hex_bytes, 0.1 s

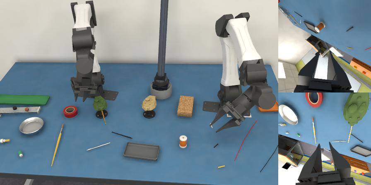R -278 748 951, -21 92 -33, 92 30 26, 28. L 229 790 805, -76 54 -35, 64 54 -55, 28. Camera 897, -4 61 79, 100 6 0

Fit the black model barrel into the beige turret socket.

800800800800800800A1281779788D8298C18869FE
